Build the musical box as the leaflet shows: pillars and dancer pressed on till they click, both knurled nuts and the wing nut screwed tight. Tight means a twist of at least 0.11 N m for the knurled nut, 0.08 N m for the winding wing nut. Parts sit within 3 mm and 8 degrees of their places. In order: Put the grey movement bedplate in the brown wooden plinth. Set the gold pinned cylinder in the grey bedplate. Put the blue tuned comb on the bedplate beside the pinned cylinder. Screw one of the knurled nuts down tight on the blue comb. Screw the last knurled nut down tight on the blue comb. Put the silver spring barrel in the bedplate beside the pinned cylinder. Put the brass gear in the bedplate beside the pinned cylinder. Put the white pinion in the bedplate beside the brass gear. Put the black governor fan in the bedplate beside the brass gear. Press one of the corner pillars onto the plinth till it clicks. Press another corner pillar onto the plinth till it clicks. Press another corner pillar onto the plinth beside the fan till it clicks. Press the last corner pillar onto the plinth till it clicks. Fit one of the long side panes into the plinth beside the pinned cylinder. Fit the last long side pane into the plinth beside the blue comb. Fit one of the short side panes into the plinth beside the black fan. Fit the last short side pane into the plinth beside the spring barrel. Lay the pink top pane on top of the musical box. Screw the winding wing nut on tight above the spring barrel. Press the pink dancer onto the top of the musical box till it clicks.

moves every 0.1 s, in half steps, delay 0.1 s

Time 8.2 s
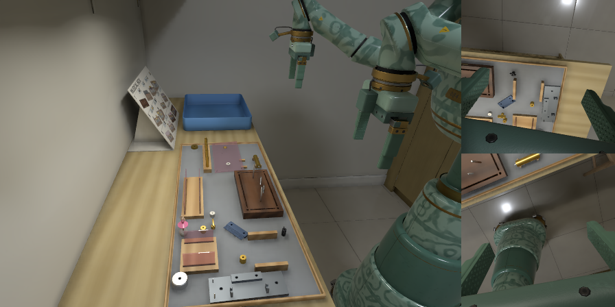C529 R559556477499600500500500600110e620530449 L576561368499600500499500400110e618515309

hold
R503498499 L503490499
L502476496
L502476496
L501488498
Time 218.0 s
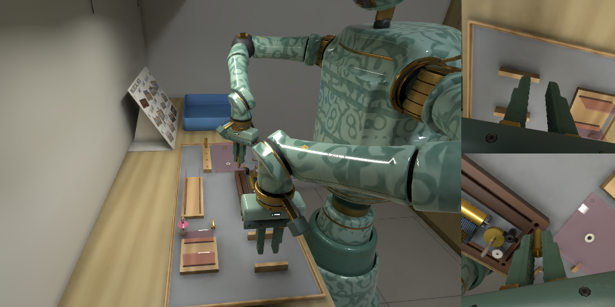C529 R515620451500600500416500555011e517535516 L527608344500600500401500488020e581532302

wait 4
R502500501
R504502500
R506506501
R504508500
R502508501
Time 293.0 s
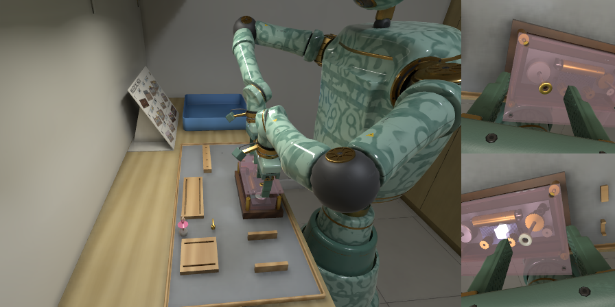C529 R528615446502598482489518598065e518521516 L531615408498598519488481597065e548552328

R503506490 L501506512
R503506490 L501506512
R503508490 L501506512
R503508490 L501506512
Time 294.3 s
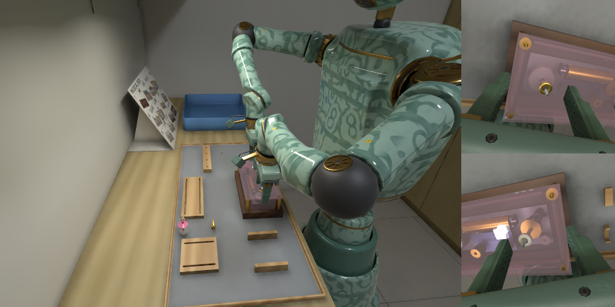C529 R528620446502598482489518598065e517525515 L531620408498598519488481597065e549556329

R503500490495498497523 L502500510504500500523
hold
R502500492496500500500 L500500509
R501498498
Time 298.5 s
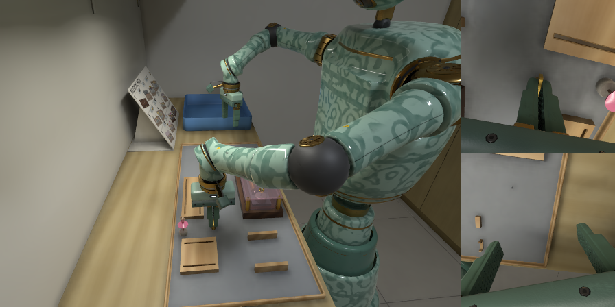C529 R506607508500600500455500589088e550529561 L496633388500600500401500487003e541553338

hold
hold
L502482501
L500460500
L500436500
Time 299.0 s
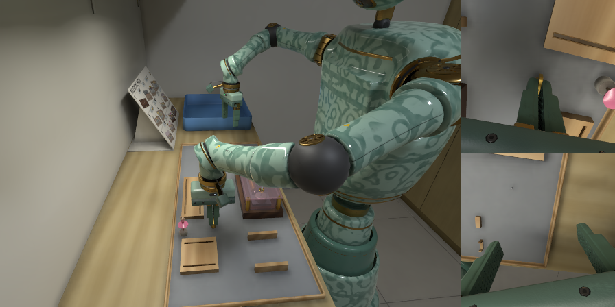C529 R506607508500600500455500589088e550529561 L496631388500600499401500487003e541552338

L502418501
L507408504
L517408511
L544436529
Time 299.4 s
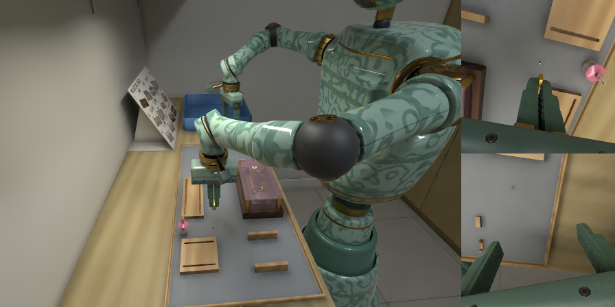C529 R506607508500600500455500589088e550529561 L497613388499600500401499487003e541543335

L569468546500502500500
L581488552
L585496554
L582500554
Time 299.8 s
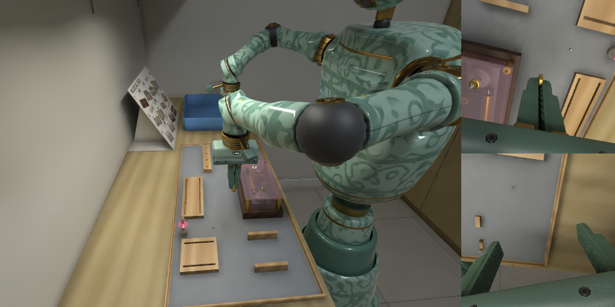C529 R507607508500600500455500589088e550529561 L512607398499600500401499488003e541536334

L579500553
L571506546
L556510535
L534516521501502498500
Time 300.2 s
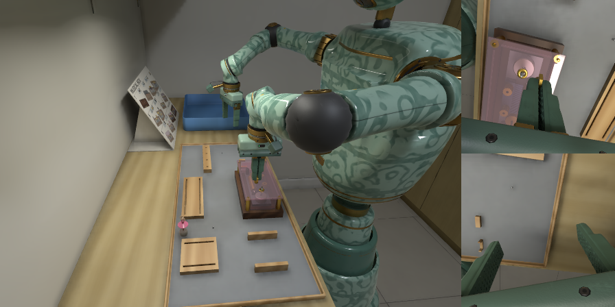C529 R507607508500600500455500589088e550529561 L527608408499600500401499488003e538535339

L519520512
L507514504
hold
hold
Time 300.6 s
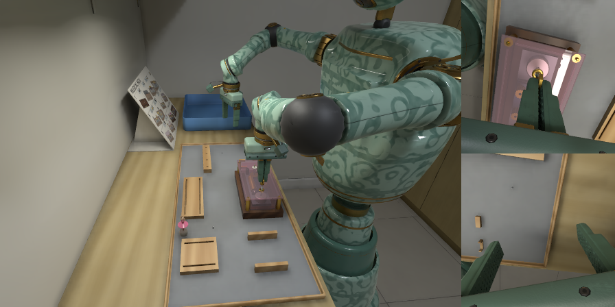C529 R506607508500600500455500589088e550529561 L531611411500600500401500489003e537537342

L502500501
hold
L503502499
L503506499
L503508499
L500508500
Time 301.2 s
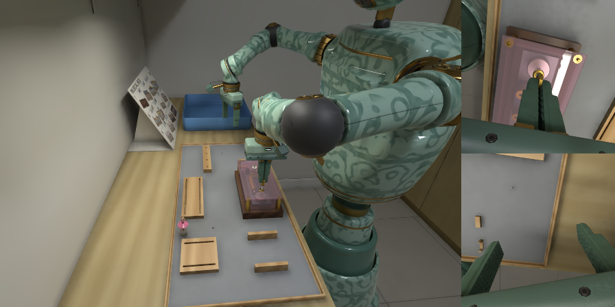C529 R506607508500600500455500589088e550529561 L531612411500600500401500489003e537538342

L500508500
L501510498
L501510498
L500508500
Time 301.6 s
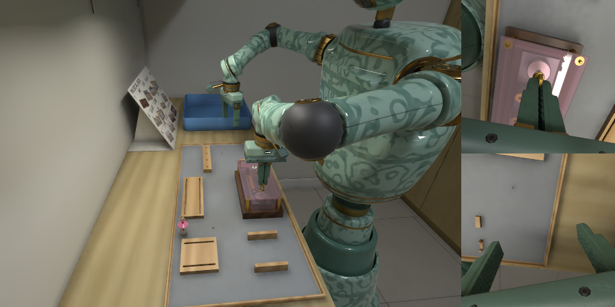C529 R506607508500600500455500589088e550529561 L531614411500600500401500489003e537539342

L502508501
hold
L500500500500500500500
hold
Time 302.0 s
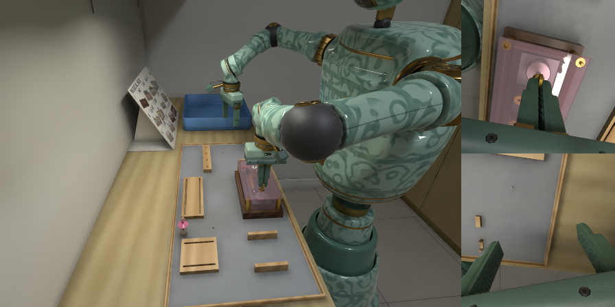C529 R507607508500600500455500589088e550529561 L531615411500600500401500489003e537540342

hold
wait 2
L500500500500544500500
L500500500500586500500
L500500500501602498500
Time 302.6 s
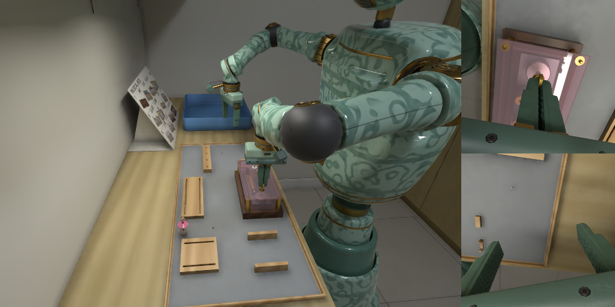C529 R507607508500600500455500589088e550529561 L531615411499600500400499502003e537540342

L500500500501604498500
L500500500500604500500
L500500500500602500500
L500500500501606498500
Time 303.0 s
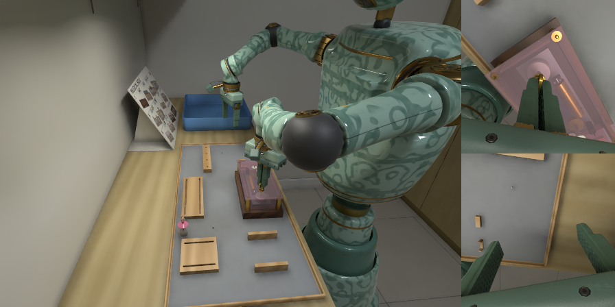C529 R507607508500600500455500589088e550529561 L531615411499600500429500571003e538544341

L500500500499604497500
L500500500498604499500
L500500500501604498500e506524496
L500500500501604498500
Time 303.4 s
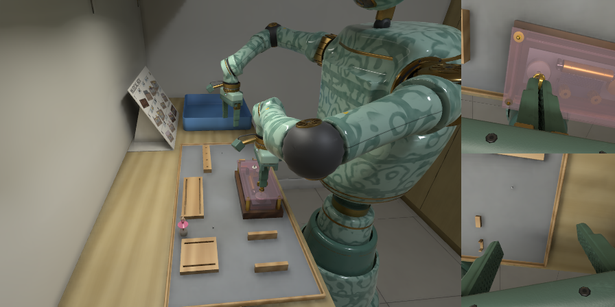C529 R507607508500600500455500589088e550529561 L531615410499600499500501600003e539547340

L500500500500596500500
L500500500498562499500
hold
hold
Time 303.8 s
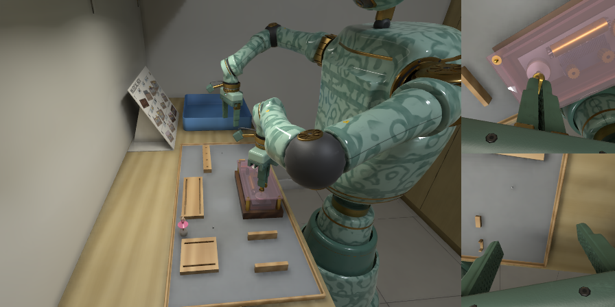C529 R507607508500600500455500589088e550529561 L531615410499600499561501579003e540551340

hold
L500500500500500500539
hold
hold
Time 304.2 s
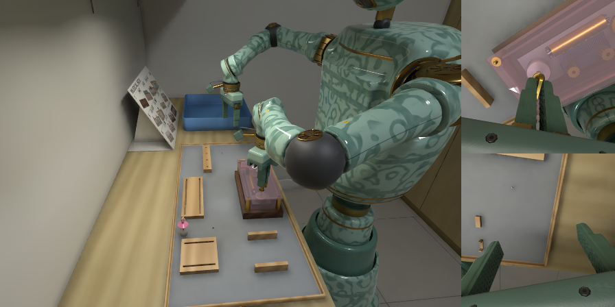C529 R507607508500600500455500589088e550529561 L531615410499600500562501579021e540551340

hold
L502498501500476500500
L502498501500434500500
L500500500500406500500
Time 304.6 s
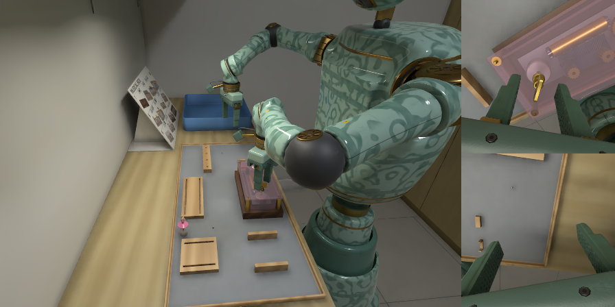C529 R507607508500600500455500589088e550529561 L531615411499600500556501583042e540551340

L500500500500398500500
L500498500502396501500
L503498499501396503500e498486499
L502500501499396502500
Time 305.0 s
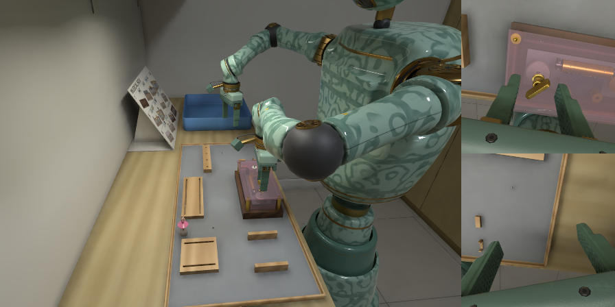C529 R506607508500600500455500589088e550529561 L531615411499600500486500599042e539547340

L502500501500394500500
L500498500502396501500
L501498498502396501500
L500500500500396500500
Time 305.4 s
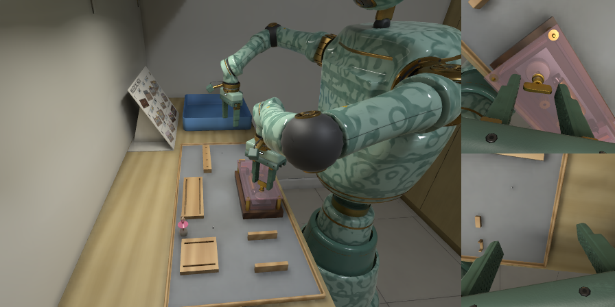C529 R506607508500600500455500589088e550529561 L531615411499600500420499560042e538543341

L500500500500396500500
L500498500499394502500e496490507
L503498499499396502500
L503500499502396501500
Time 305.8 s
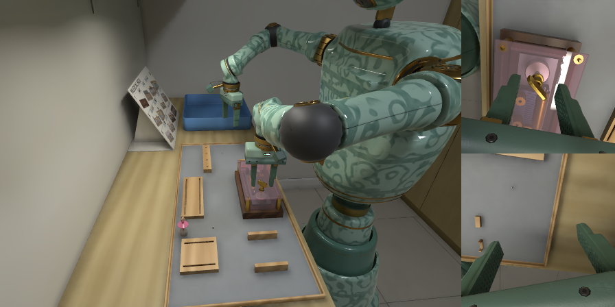C529 R506607508500600500455500589088e550529561 L531615411498600499401498486042e537540342

L500500500502398501500
L500498500500420500460
L500498500500460500460
L500498500500488500467
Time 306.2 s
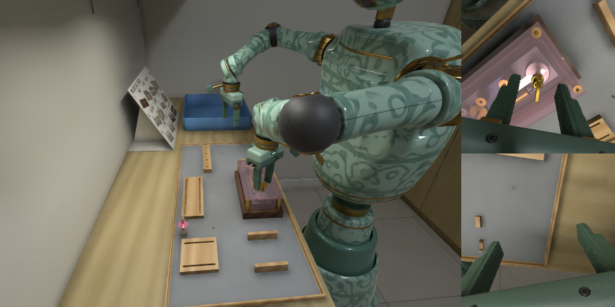C529 R506607508500600500455500589088e550529561 L531615411499600499434498424033e536536343

L501500498500500500500
L501500498500526500500
L501500498500566500500
L501500498500594500500
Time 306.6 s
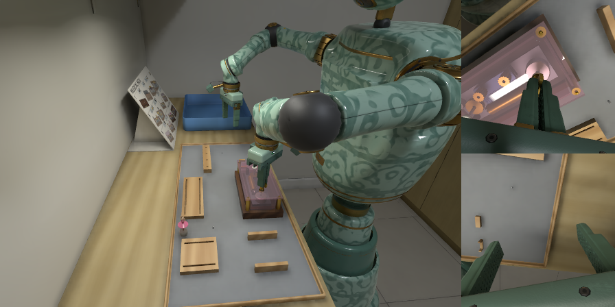C529 R506607508500600500455500589088e550529561 L531615411499600499433499426003e536537343

L500500500498602499500
L500500500498604499500
L501500498500606500500
L501500498498604499500
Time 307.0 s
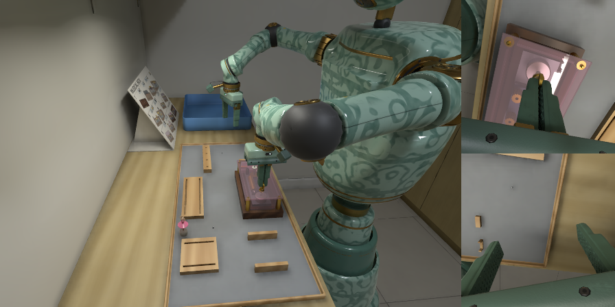C529 R507607508500600500455500589088e550529561 L531615411499600500400499490003e537540342

L500500500498604499500
L500500500500606500500
L498500499500604500500
L498500499500604500500e506524496
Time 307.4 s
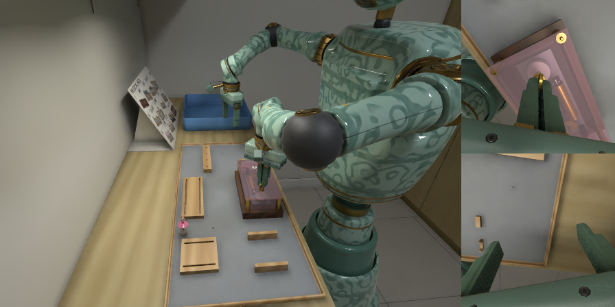C529 R507607508500600500455500589088e550529561 L531615411499600500423499564003e538543341

L498500499500604500500
L500500500500604500500
L500500500500604500500
L500500500500604500500
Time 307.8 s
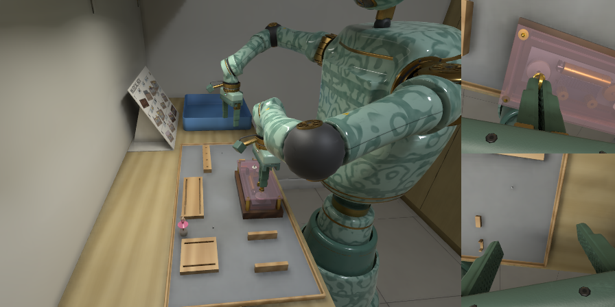C529 R507607508500600500455500589088e550529561 L531615410499600500490500600003e539548340

L499500502498604499500
L499500502498582499500
L499500502501540498500
hold
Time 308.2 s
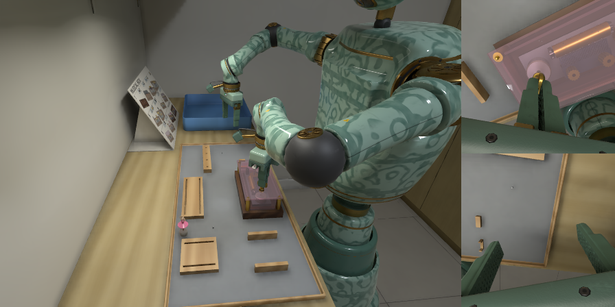C529 R507607508500600500455500589088e550529561 L531615410499600499558501582003e540551340

hold
L500500500500500500500
hold
hold
hold
L500500500500500500500
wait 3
L500500500500500500539
hold
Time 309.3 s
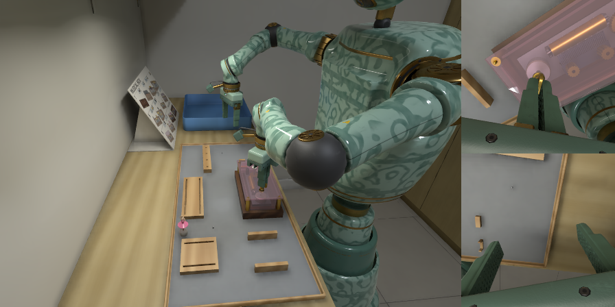C529 R507607508500600500455500589088e550529561 L531615410499600500562500578003e540551339

hold
hold
hold
L502498501500472500500
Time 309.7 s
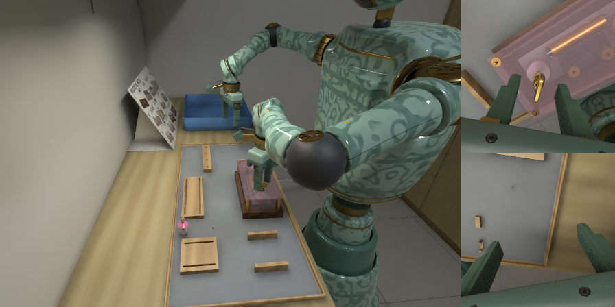C529 R506607508500600500455500589088e550529561 L531615410499600500562500578042e540551339

L502498501498430499500
L500500500498404499500
L500500500499394502500
L502498501499396502500
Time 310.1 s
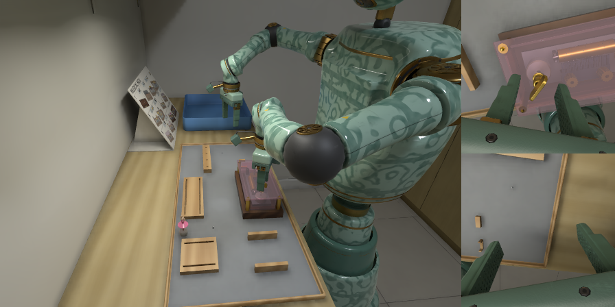C529 R506607508500600500455500589088e550529561 L531615410500600499523501597042e539548340

L502500501500396500500
L500500500500396500500
L500498500500396500500
L502498501500396500500e497488501
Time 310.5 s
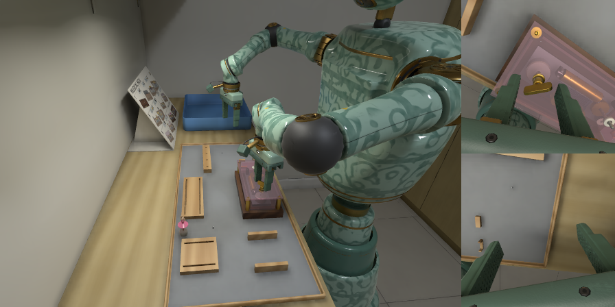C529 R506607508500600500455500589088e550529561 L531615411500600500447500585042e538544341

L502498501499396502500
L501500498499398502500
L501500498500396500500
L500498500502396501500
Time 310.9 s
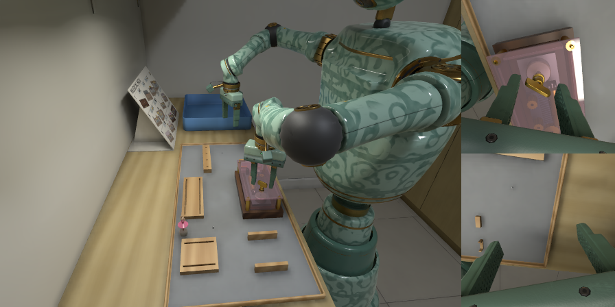C529 R506607508500600500455500589088e550529561 L531615410499600500403500523042e537541342

L500500500500396500500
L500500500500394500500
L502498501500396500460
L502498501500424500460
